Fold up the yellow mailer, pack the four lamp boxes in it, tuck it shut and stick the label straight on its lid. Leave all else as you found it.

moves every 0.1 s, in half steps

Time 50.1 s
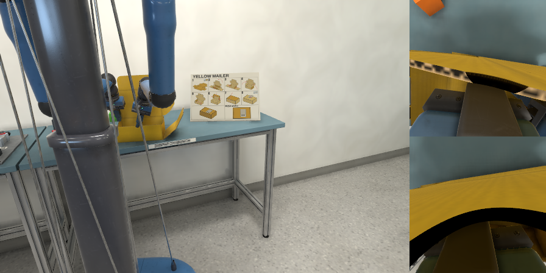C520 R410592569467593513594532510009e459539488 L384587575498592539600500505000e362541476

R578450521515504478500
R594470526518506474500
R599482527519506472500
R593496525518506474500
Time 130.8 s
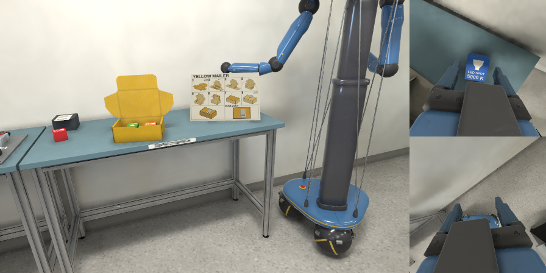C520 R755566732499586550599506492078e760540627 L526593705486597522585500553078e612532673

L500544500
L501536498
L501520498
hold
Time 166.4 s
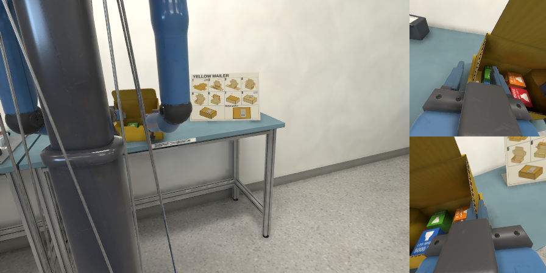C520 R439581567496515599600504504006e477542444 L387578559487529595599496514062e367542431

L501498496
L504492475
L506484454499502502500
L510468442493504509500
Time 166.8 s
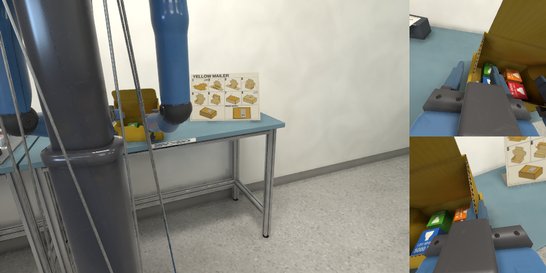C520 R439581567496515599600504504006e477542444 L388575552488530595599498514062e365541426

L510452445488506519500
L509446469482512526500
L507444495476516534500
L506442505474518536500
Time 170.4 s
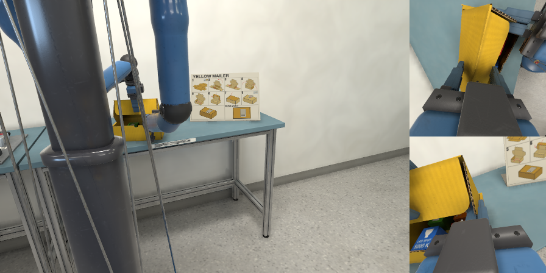C520 R439582567496515599600505503013e477542444 L413568564498595532506532405061e385532474

R499498494
R500496474
R503492451 L499502502502500501497
R505488420
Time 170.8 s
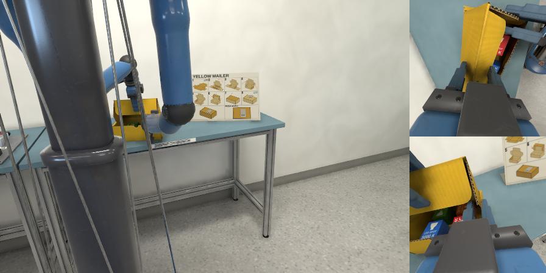C520 R439580559496515599600505503020e479542440 L413568564497594534506534406050e384533473

R507484401 L500504497503500500500
R516480416 L500516490510500500500
R529476444 L501528483522498502500
R555466475 L502538478526498503500
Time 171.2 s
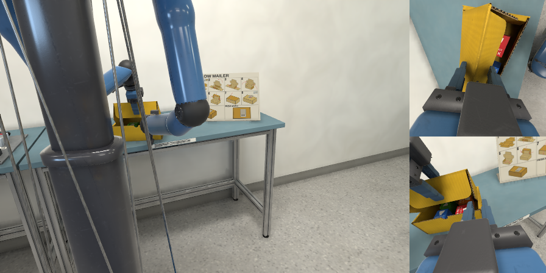C520 R444575542496515599600505503020e491539426 L413572561497589545506545411051e383535466

R574458497 L502542478522500502500
R565462505 L502542478501502498500
R546472506 L502536481484500498500
R526486505 L500522490486500499500
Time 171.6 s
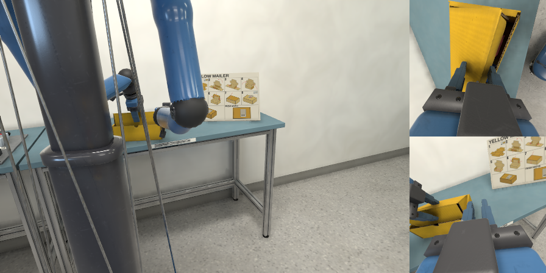C520 R457568543496515599600505503020e489536415 L414579557497589545506545411051e380538460

L498512499493500499500
L499506502
hold
L500500500500500500500
hold
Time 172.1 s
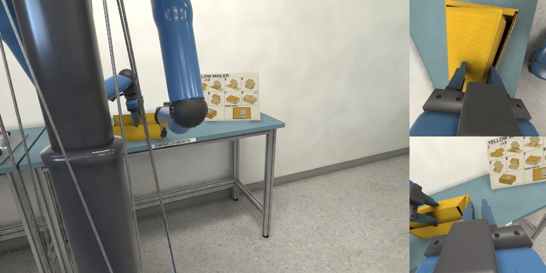C520 R457568543496515599600505503020e489536414 L414580557497590543506544410051e381538460

hold
hold
L500500500500500500524
hold
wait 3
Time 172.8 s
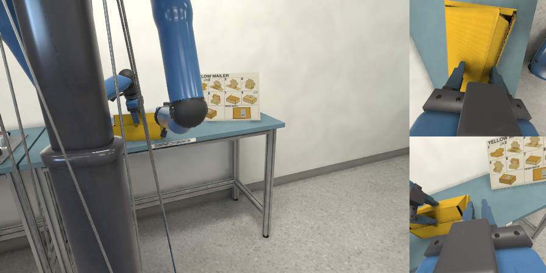C520 R457568543496515599600505503020e489536415 L414580557497590544506544410058e381538460

L499500502
hold
L497502490488500499500
L497504478474502497500
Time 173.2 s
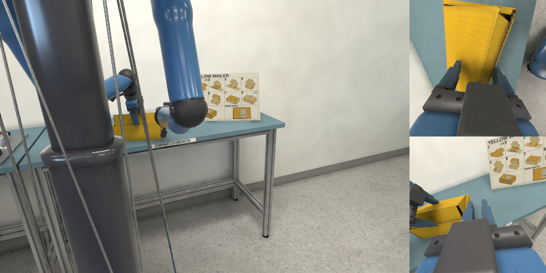C520 R457568543496515599600505503020e489536415 L413580556497591542506542410075e381538461

L499506479466502498500
L500508484463500499500
L500516490461500498500
L499522492461500498500
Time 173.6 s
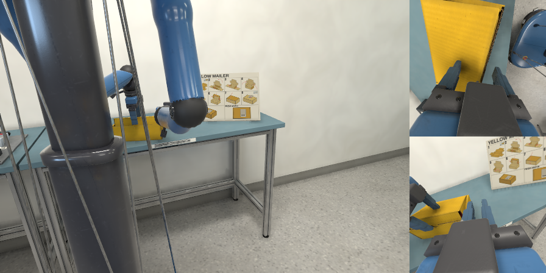C520 R457568543496515599600505503020e489536415 L413581552499598518506518402075e383534471

L499524494467500500500
L499524494476500499500
L500518497486500499500
hold
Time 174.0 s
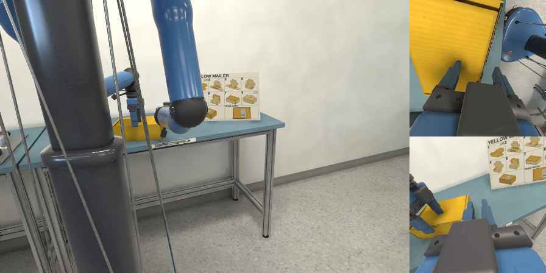C520 R457568543496515599600505503020e489536415 L413586551500600495505495400074e385529479

hold
hold
L498480499497500500481
L494456501500500500500
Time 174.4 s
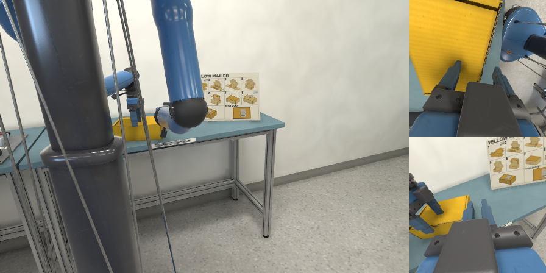C520 R457568543496515599600505503020e489536415 L413585551500600495505495400075e385529479

L474454510507498501500
L445468515512496504500
L413486526522496507500
L386500535529494508500
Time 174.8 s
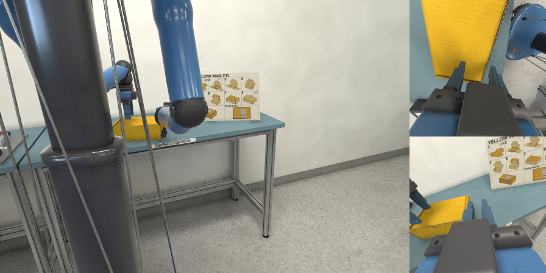C520 R458568543496515599600505503020e489536415 L401578555497600505508505400056e381532476

L372506539532494508500
L368506541535494507500
L367504543537492508500
L368502541537492508500
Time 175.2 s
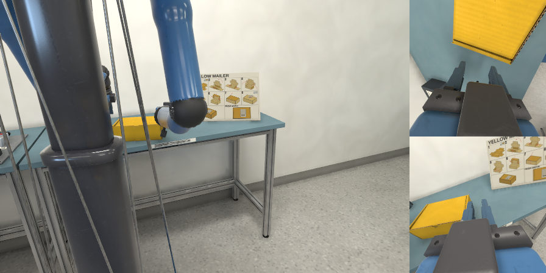C520 R457568543496515599600505503020e489536414 L372579564491595530512531406056e371536468

L368502541537494508500
L367502540537494508500
L368502539535494507500
L369502540536494506500
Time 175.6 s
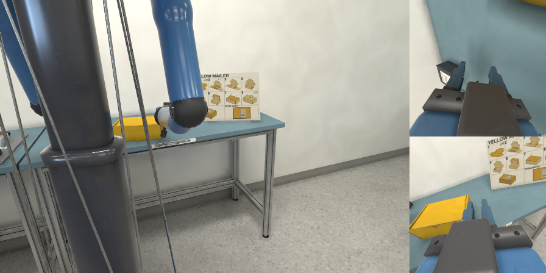C520 R457568543496515599600505503020e489536414 L343580573485583553514555418056e364538463

L368500541538494507500
L368498541536494506500
L373498538535494504500
L382500534535496504500
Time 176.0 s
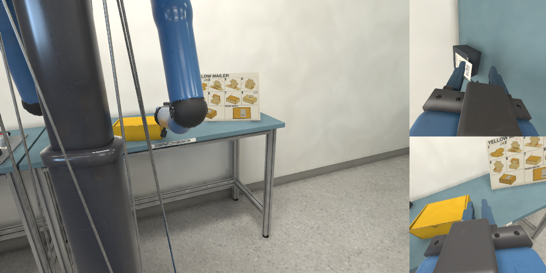C520 R457568543496515599600505503020e489536414 L317580581480568571515573434056e357536465

L405498527528496504500
L431496520519496502500
L464498510512498501500
hold
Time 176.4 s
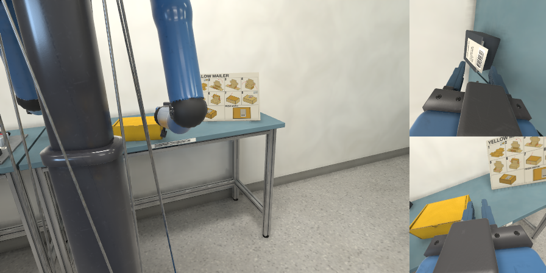C520 R457568543496515599600505503020e489536415 L298580586477553581514585449056e350533470

hold
hold
hold
hold
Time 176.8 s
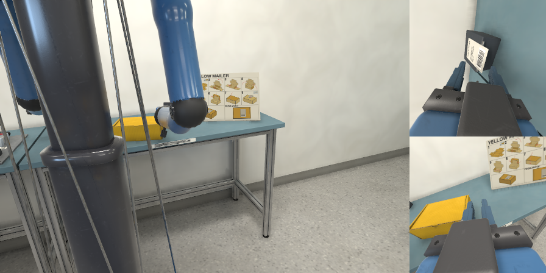C520 R457568543496515599600505503020e489536415 L298580586477553582514585449056e350533469

L502500501
L503500502
hold
hold
hold
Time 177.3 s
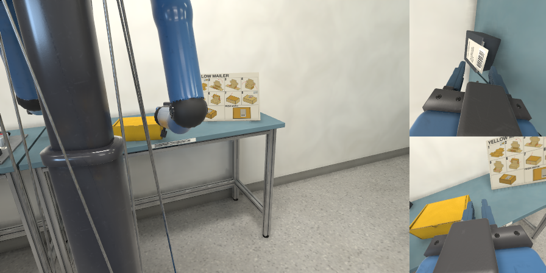C520 R457568543496515599600505503020e489536415 L299580586477553582514585449056e350533470

L494508513
L492516527
L492520529
L493518528
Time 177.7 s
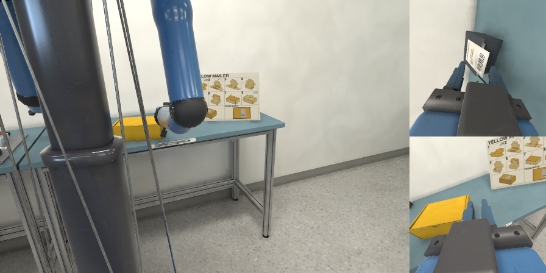C520 R457568543496515599600505503020e489536414 L297583591477553582514585449056e347530475

L493516525
L494512521
L496506512
hold
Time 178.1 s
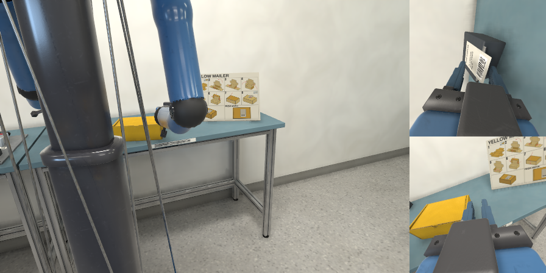C520 R457568543496515599600505503020e489536415 L296585595477553582514585449056e345526482

hold
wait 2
R500500500500500500480 L500500500500500500460
L500500500500500500460
L500500500500500500460
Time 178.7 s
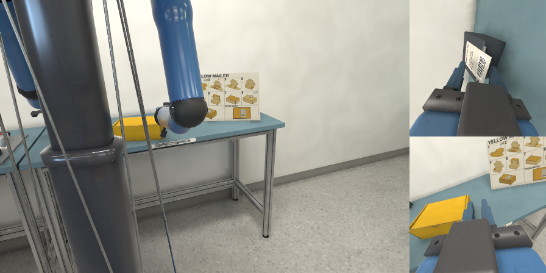C520 R457568543496515599600505503013e489536415 L296586596477553582514585449053e344526482

L501500498500500500460
L500498500500500500461
hold
hold
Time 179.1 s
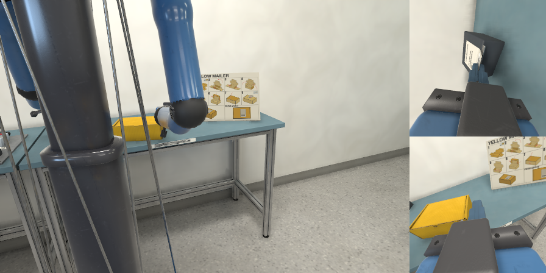C520 R458567542496514599600505503000e489536414 L296585595477553582514585449000e345526481

hold
R499502504497500498500
R496504512491498493500 L499498504
R493504522484496488500 L499492504
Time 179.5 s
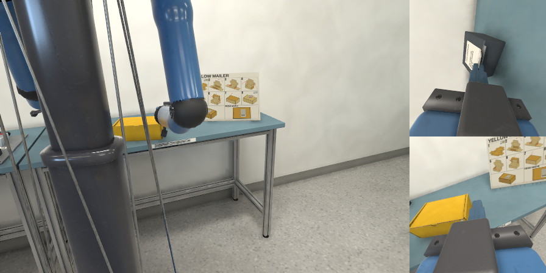C520 R457568544496518598600502504000e488536415 L296585595477553582514585449000e345526481

R493504525483496486500 L499484504
R494506523483494486500 L500480503
R493508522481494485500 L502480501
R492506527478492483500 L502478497
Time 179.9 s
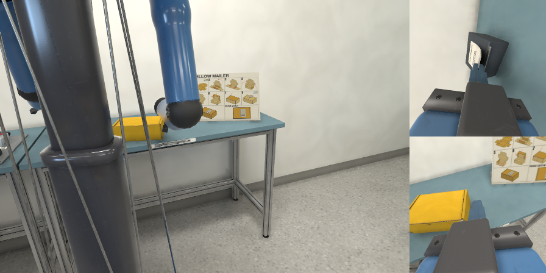C520 R456569549495529595600494507000e485538420 L296582595477553581514585449000e346527480

R489506530474488482500 L501472496
R485508532472486481500 L501470496
R485508532470484479500 L500468497
R488506531472484481500 L500470497
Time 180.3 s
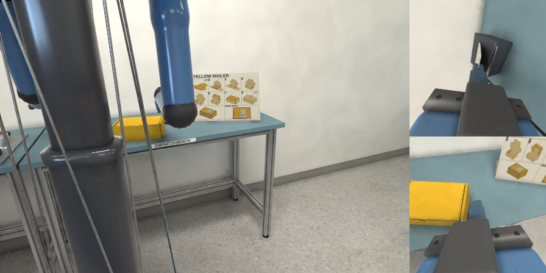C520 R453571556492551586596481520000e481541430 L296575594477553582514585449000e347529477

R487508543466478476500 L507466495506502502500
R479514562449466468500 L518456494516504502500
R472512572439456467500 L536458490523504503500
R464506568440450473500 L562476485522504505500
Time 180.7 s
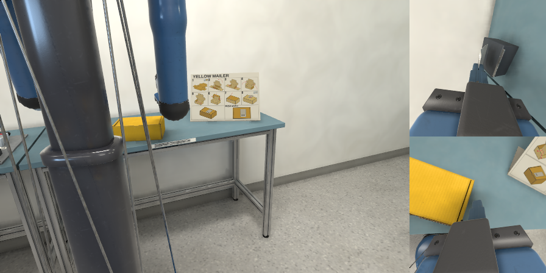C520 R448573569488579560582474551000e473541458 L300566592478544587512590458000e350533471

R461502563442450480500 L583492482520506503500
R464498553451456487500 L604498475513506503500
R469494539464466494500 L622500468506506502500
R482494519480480497500 L630500465504506501500
